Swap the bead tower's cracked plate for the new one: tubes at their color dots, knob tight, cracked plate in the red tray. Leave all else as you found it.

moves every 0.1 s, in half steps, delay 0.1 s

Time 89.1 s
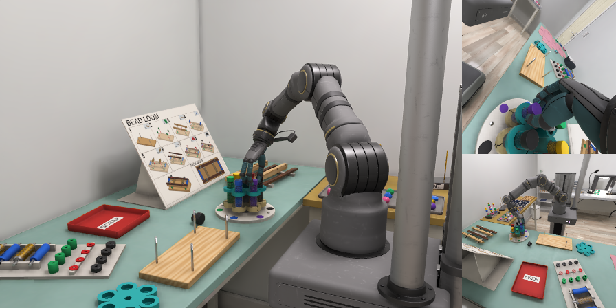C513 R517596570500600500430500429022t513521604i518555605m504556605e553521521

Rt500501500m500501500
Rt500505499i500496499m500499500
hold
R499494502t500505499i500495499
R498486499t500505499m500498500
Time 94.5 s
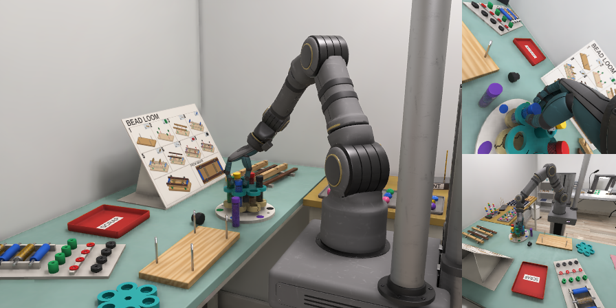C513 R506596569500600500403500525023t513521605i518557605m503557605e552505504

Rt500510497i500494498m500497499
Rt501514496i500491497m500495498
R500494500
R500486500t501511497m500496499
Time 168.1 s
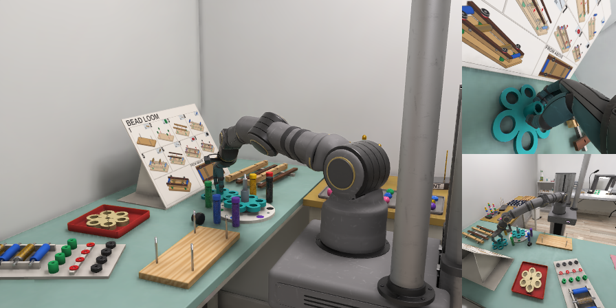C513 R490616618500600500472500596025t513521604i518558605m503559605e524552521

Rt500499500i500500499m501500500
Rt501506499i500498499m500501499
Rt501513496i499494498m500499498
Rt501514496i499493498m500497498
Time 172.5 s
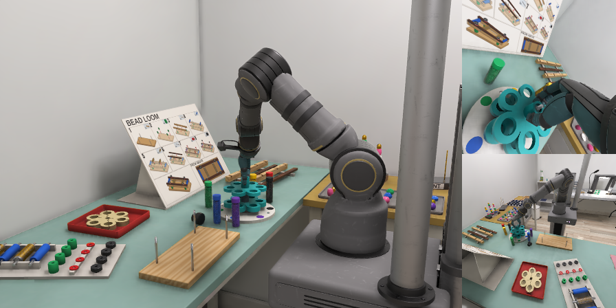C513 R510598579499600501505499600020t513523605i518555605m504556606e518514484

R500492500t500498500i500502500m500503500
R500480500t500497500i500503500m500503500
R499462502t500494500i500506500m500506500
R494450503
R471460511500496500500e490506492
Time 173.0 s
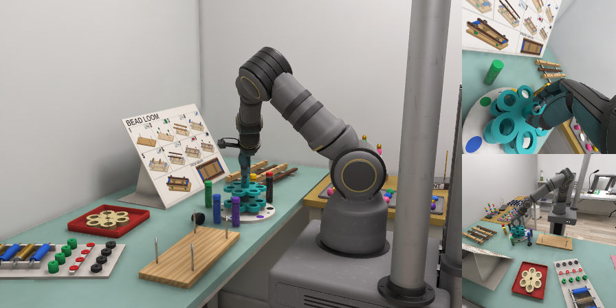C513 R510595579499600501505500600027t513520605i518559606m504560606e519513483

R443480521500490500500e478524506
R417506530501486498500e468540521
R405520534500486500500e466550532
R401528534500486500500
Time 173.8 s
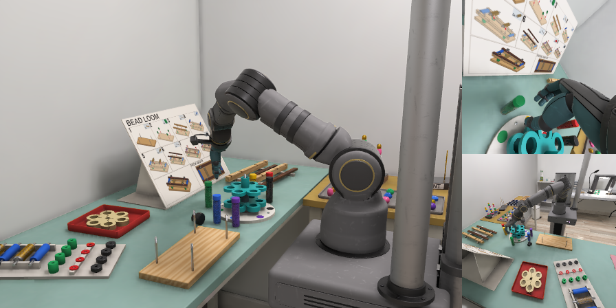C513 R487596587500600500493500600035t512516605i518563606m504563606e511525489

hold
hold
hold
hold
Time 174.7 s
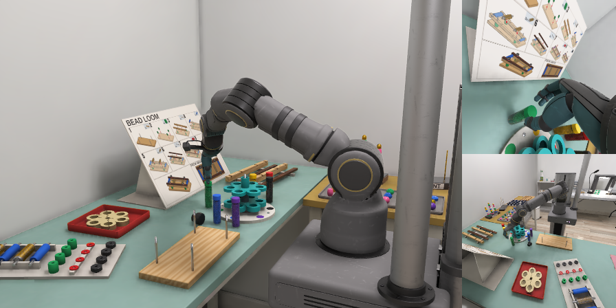C513 R482600589500600500489500599035t512516605i518563606m504563606e510529492

R500512500
hold
hold
hold
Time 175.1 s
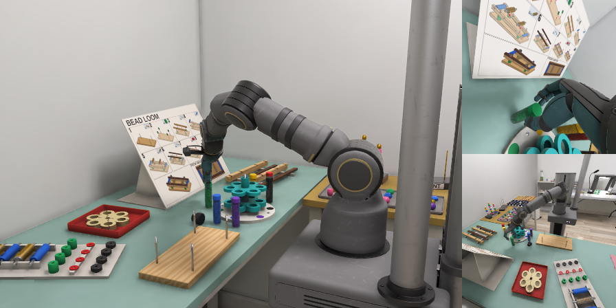C513 R482603589500600500489500599035t512516605i518563606m504563606e509531493

Rt500504500i500497500m500497500
Rt500506500i500494500m500494500
Rt500506500
Rt500505500i500494500m500494500
Rt500501500i500499500m500499500
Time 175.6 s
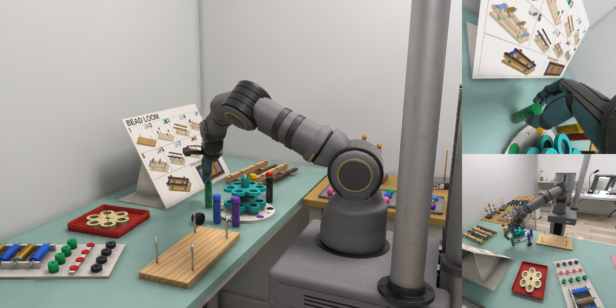C513 R482603589500600500489500599024t513521605i518558606m504558606e509531493

Rt500505499i499496499m500498499
Rt500502500i500498500m500497500
Rt500503499i500497499m500498499
Rt501507498i500495499m500497499
Rt501513496i499492497m500496498
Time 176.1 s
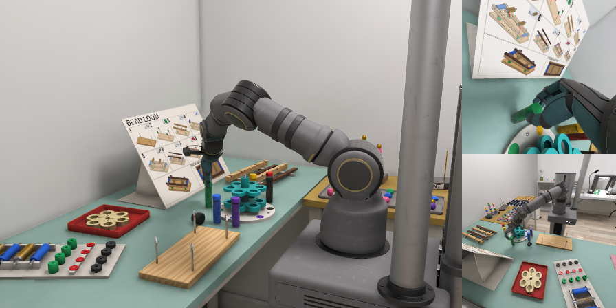C513 R482603589500600500489500599019t513523605i518555605m504555605e509531493

R500498500
R500488500i500492498m500496499
R500472500i500492498
R500450500500496500500
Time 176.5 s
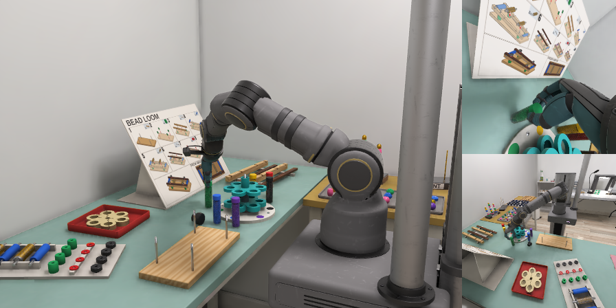C513 R481603589500600500489500599017t513525604i517554605m503555605e509530493

R500430500500492500500
R503406499500490500500
R509392496500490500500
R530400483500490500500
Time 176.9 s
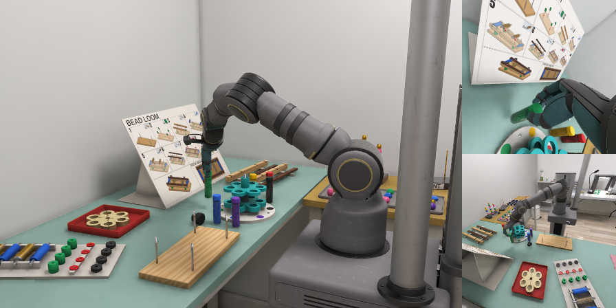C513 R481593589500600500486500599017t513525604i518553605m503555605e512526492

R555424467498490499500
R575462455498490499500e548432458
R581494453498488499500e551438462
R569512458500488500500
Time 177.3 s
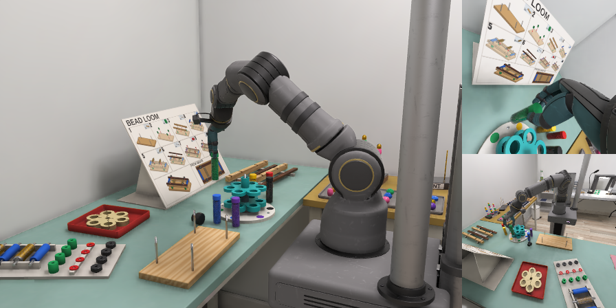C513 R489579585500600500480500598017t513525604i518553605m503555605e519514486

R551514469500490500500
R531510481
hold
hold
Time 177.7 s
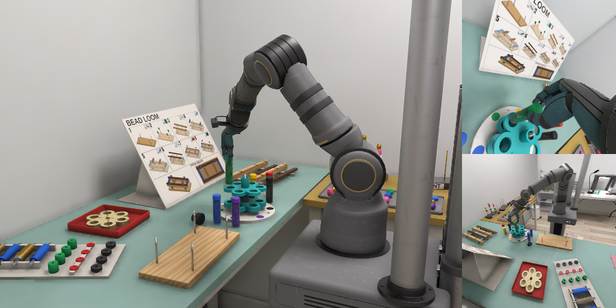C513 R499581579499600500474499597017t513525604i518553605m503555605e526507483

hold
hold
R501508503
R501520503
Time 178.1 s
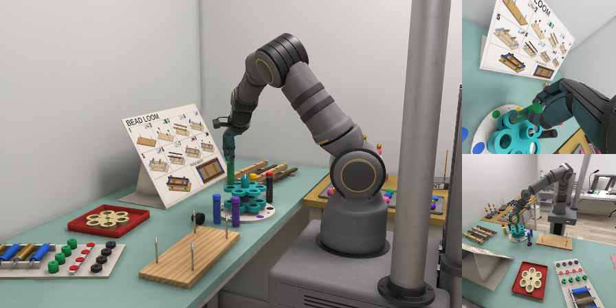C513 R499581578500600500474500596017t513525604i518553605m503555605e526507483

R501538503
R502550501
R500560500
R500562500
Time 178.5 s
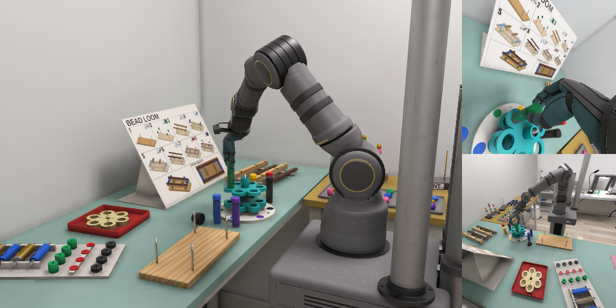C513 R499586579500600500474500597017t513525604i518553605m503555605e526508484

R500552500
R499538502
R500520500
R500508500
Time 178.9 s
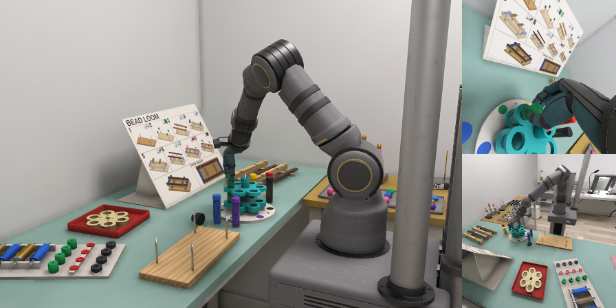C513 R499596579500600500474500597017t513525604i518553605m503555605e525510488

hold
hold
Rt501509498i499494499
R499502502500498500500t500503500i500498500m500499500
Rt500499500i500501500m500501500
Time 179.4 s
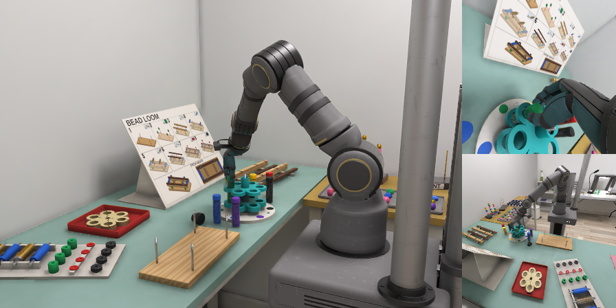C513 R499597579500600500474500596017t513525604i518554605m503555605e525510488

R499498502t500499500m500502500
R500476500t500498500i500502500m500502500
R503454504500504500500t500498500i500503500m500503500
R514446524500516500500t500494500i500506500m500506500
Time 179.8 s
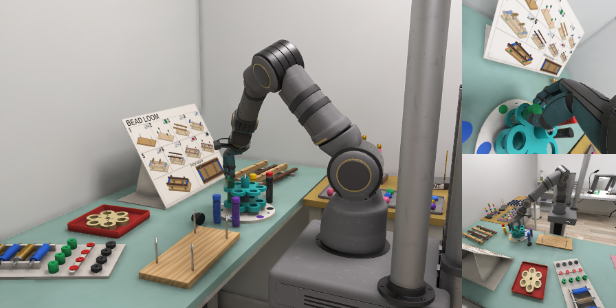C513 R499595579500600500473500596021t512522604i518555605m503557605e525510488

R527458547500530500500i500507500m500506500
R538484567498540499500t500495500
R546506578498546499500
R548522582500546500500
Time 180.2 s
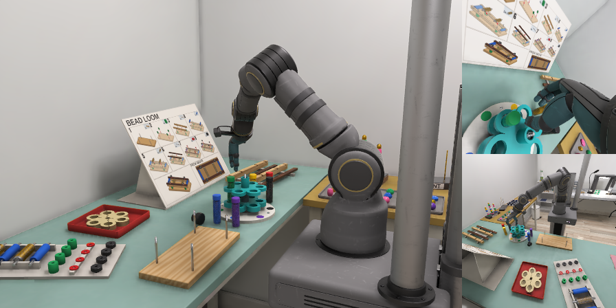C513 R504589586500600500490500599033t512517604i518562605m503562605e522512488

R549528584501546498500
R547530584503546499500
R547530581501546498500
R539528570502546501500
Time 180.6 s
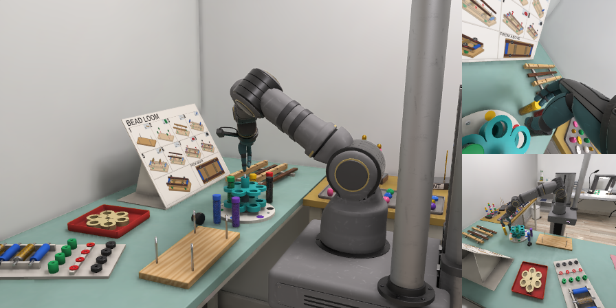C513 R512593600500600500517500599034t512516604i518563605m503563605e516525497

R533522555500544500500
R520514534502532501500
hold
hold
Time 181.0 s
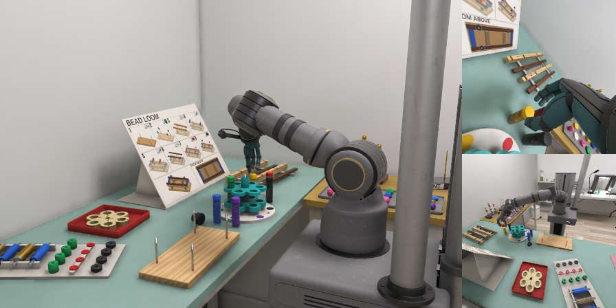C513 R517597609500600500539500592034t512516604i518563605m503563605e515537506

R500500500
hold
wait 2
R500512500e496510500
R503526499e493518501
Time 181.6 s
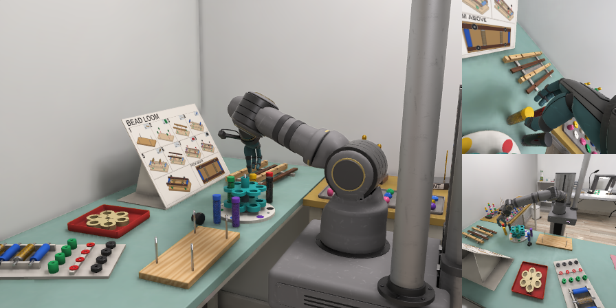C513 R517597609500600500540500592034t512516604i518563605m503563605e515538507

R503536499e494520503
R502532501
R500522500
hold
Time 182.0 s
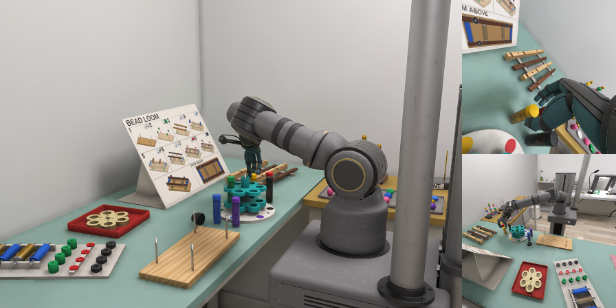C513 R518602609500600500540500592034t512516604i518563605m503563605e514540507

hold
R500500500
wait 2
Rt500505500i500495500m500495500
hold
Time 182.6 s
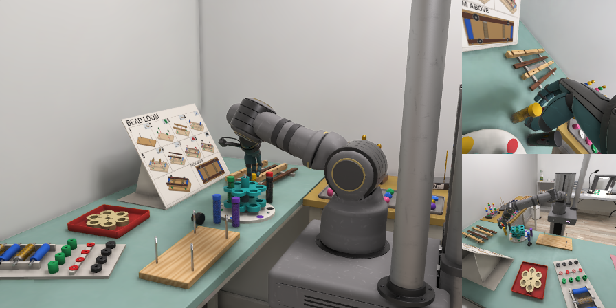C513 R518603609500600500540500592034t512516604i518563605m503563605e514541507

Rt500505500i500495500m500495500
Rt500504500i500495500m500495500
Rt500504500i500495500m500495500
Rt500504500
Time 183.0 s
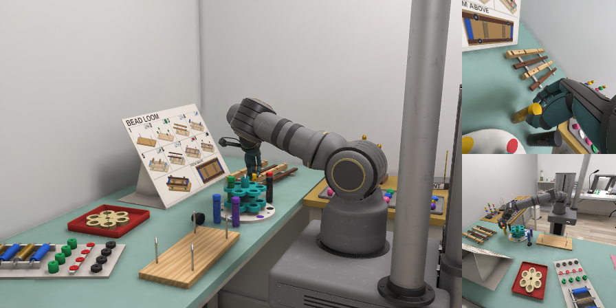C513 R518603609500600500540500592022t512522604i518556605m503556605e514541507

Rt501504499i500497499m500499499
Rt501509498i499495498m500498499
Rt501513496i499492497m500497498
hold
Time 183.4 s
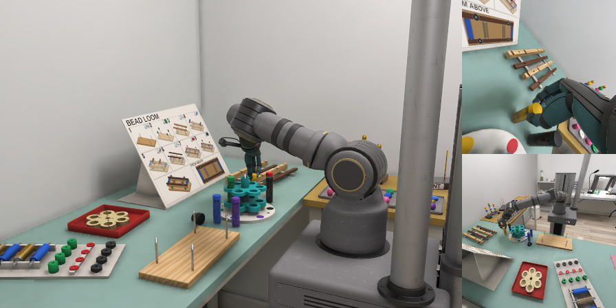C513 R518603609500600500540500592018t513524604i518554605m503555605e514541507

R500492500i500492498m500495499
R500482500
R499460497500504500500
R497438496500512500500
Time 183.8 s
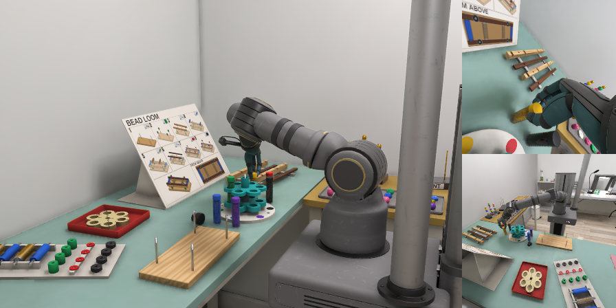C513 R518602609500600500540500592017t513525604i518554605m503554605e514541507

R490416485498520499500
R481400469500524500500
R467396448500524500500
R455406429500526500500
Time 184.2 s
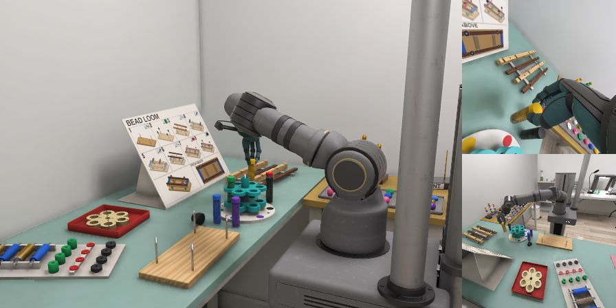C513 R515588606500600500550500587016t513525604i518554605m503554605e513537505

R449430419498526499500
R446460415498526499500e469498437
R455492429498524499500
R469520453500524500500
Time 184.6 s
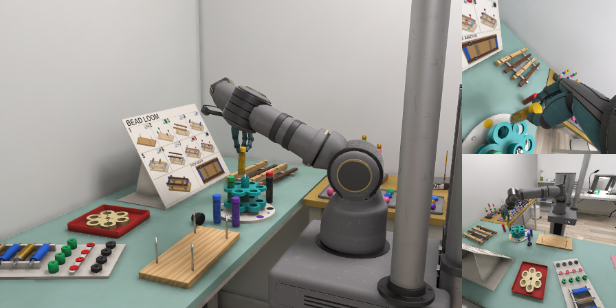C513 R507577593500600500562500579016t513525604i518554605m503554605e509533495

R485530478500520500500
R495522493500514500500
R499510497498506499500
hold
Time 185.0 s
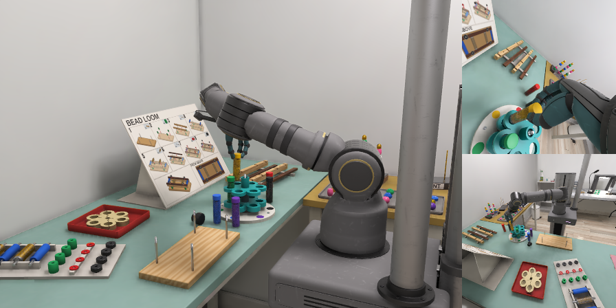C513 R504581589500600500570500572016t513525604i518554605m503554605e506536491

hold
hold
R502508501
R504520500
R504538500
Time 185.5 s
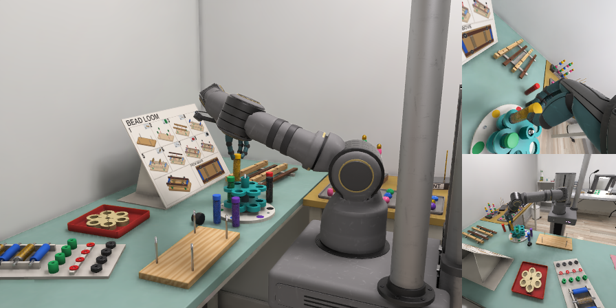C513 R504582589500600500570500571016t513525604i518554605m503554605e506537492

R502550501
R502560501
R500560500
R501552498
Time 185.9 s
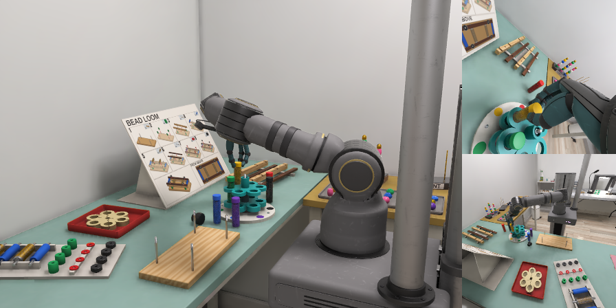C513 R505589589500600500570500571016t513525604i518554605m503554605e505539492

R500538500
R500520500
hold
Rt500510497m501495498
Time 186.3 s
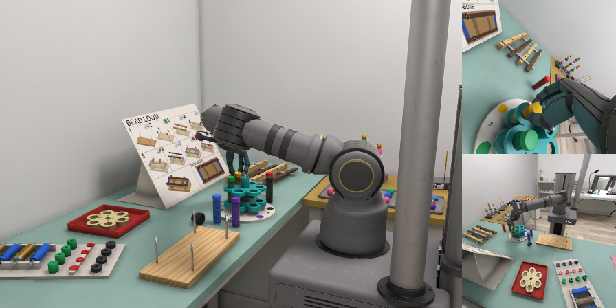C513 R505597589500600500570500571016t513525604i518554605m503554605e504542492

hold
hold
Rt500506499i500497499m500498499
Rt500501500i500501500m499500500
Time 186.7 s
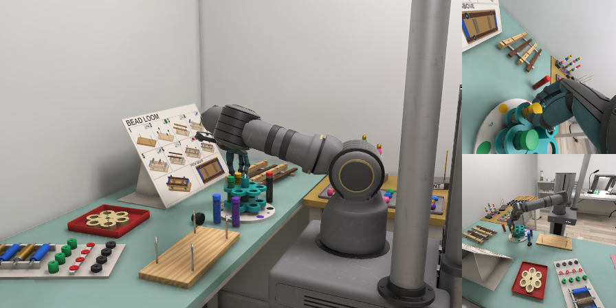C513 R505597589500600500570500571017t512524604i518553605m504554605e504542492

Rt500499500m499501500
R500498500t500499500i500502500m500502500
R500476500t500498500i500502500m500503500
R505454503t500498500i500503500m500503500
R527448513500496500500t500493500i500507500m500508500
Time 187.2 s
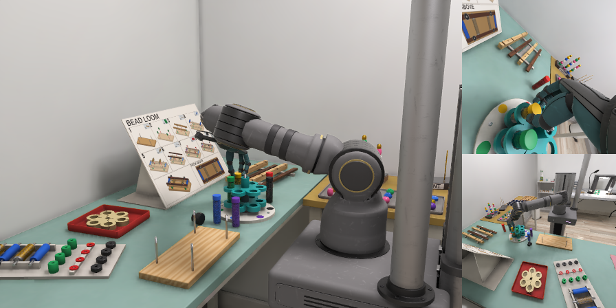C513 R505595589500600500570500571022t512522604i518556605m503556605e504542491

R553462525500490500500
R575490535500486500500t500495500
R583514539500484500500e515486522
R588532540500484500500i499501500e517492528
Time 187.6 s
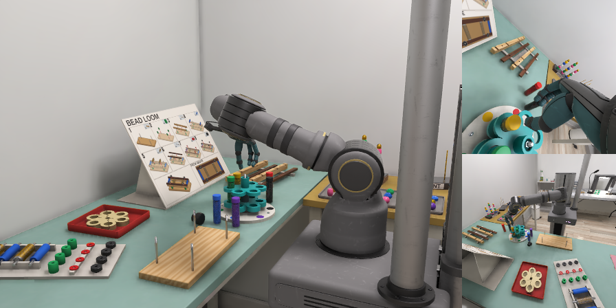C513 R513590593500600500566500575034t512516604i518562605m503563605e507537493

R588538540502484501500e518494533
R577534534502484501500
R561526527502484501500
R536516518501488498500
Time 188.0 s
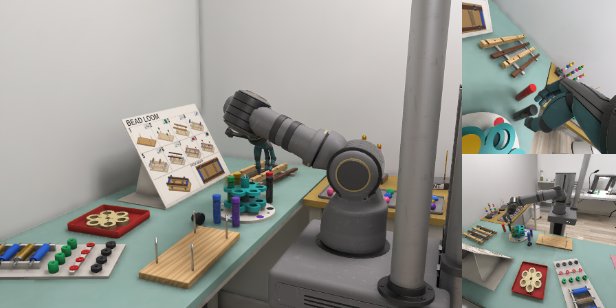C513 R527596599500600500558500581035t512515604i517563605m503564605e510536498

hold
hold
hold
hold
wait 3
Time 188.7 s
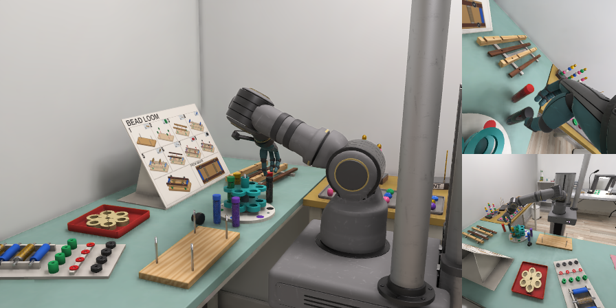C513 R530597600501600500555500583035t512515604i517563605m503564605e511535500

R498500499
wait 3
R500512500
R501526498
R503534499
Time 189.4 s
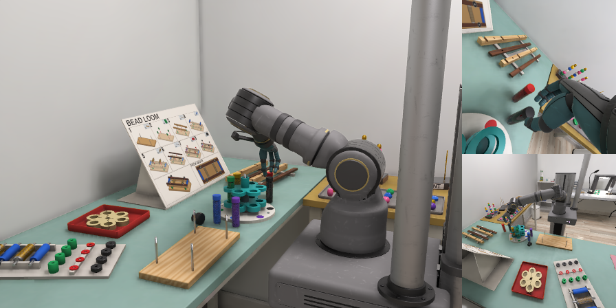C513 R530598600501600500555500583035t512515604i517563605m503564605e511535500

R503534499
hold
R500512500
hold
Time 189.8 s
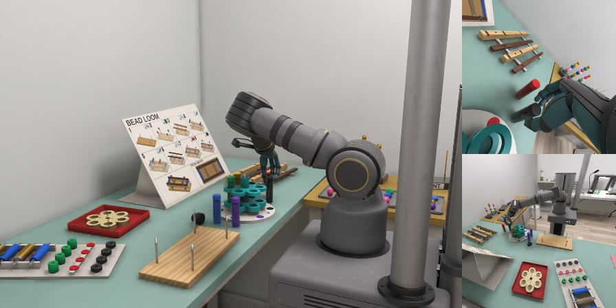C513 R530603600501600500555500583035t512515604i517563605m503564605e511537501

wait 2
Rt500503500i500498500m500497500
Rt500505500i500496500m500495500
Ri500496500
Rt500504500i500496500m500495500
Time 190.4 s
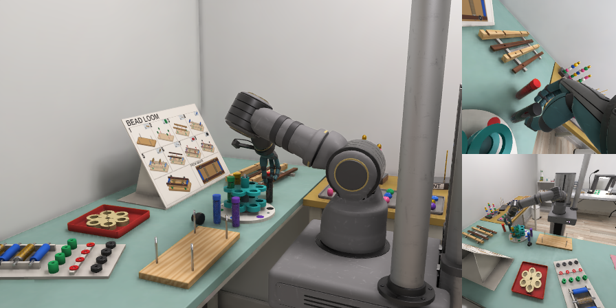C513 R530604600501600500555500583031t512517604i517561605m503561605e511537501

Rt500503500i500496500m500495500
Rt500503500i500496500m500495500
Rt500503500i500496500
Rt500499500i501500500m500499500
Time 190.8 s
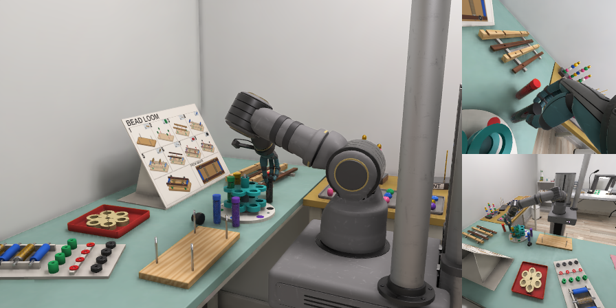C513 R531603600501600500555500583022t512521604i517556605m503555605e511537501

Rt501505499i500497499m500498499
Rt501510497i500494498m500497498
R500498500t501513497i500492498m500496499
R500488500m501496499
R500472500500498500500m501495499
R498448499500488500500t501511497i499492498m501494498
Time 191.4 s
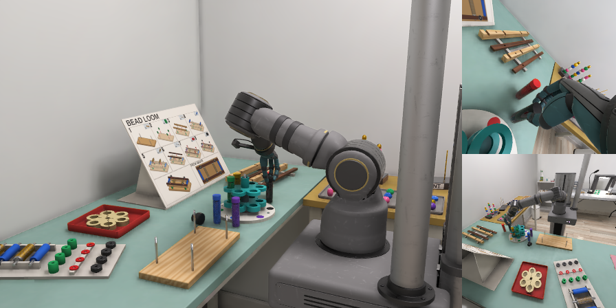C513 R531603600501600500555500583017t513524604i518554605m503554605e511537501

R497428494499478502500t501512497m500494498
R489408478500470500500
R483398461500466500500
R471400441500466500500
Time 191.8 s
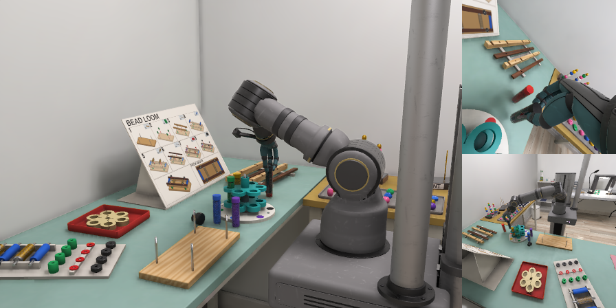C513 R530593599500600500547500588017t513524604i518554605m503553605e513529498

R466414426500466500500t501511497m500495498
R462446417500466500500t501510497i500494498m500496498e525434413
R465478419498466499500t501509498m500496499e527446423
R474510440498466499500e532458454
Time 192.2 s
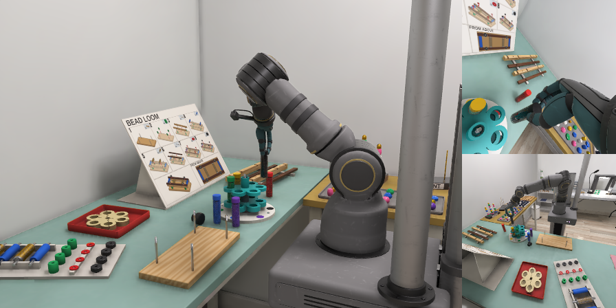C513 R525578588500600501528499596017t513524604i518554605m503553605e518515485

R484528466497468501500t500509498e537466484
R493526487499476502500i499495499
Rt500509498
R498504499500496500500t500508498i499496499m501497499
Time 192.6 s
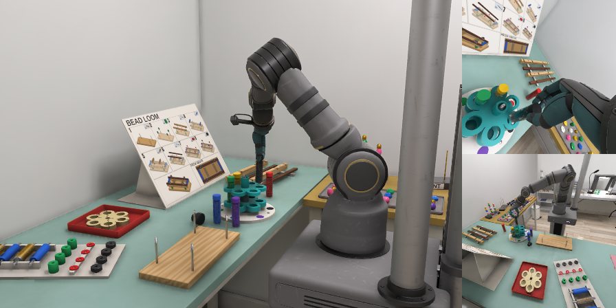C513 R521581580500600500510500600017t513524604i518553605m503553605e523509479

Rt500507498
Rt500505499i500497499m501498499
Rm500498499
R502504501
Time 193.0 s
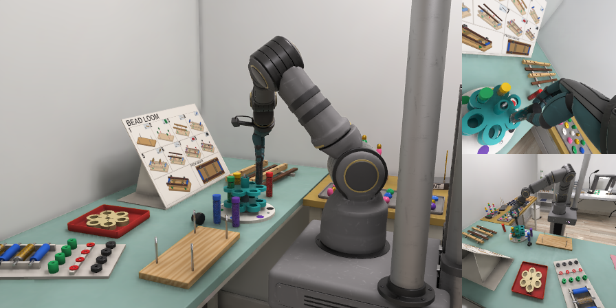C513 R521581580500600500508500600018t513523604i517554605m504553606e524508480

R502512501m500497499
R502526501t500507498
R502542501
R502554501
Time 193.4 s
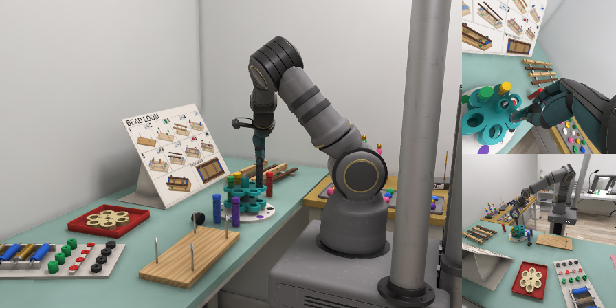C513 R521583580500600500508500600018t512523605i518554605m503553605e523509480

R500562500t500508498i500496499
R500558500t501509497i500494498m500496498
R500546500t501510497
R500528500m500495498
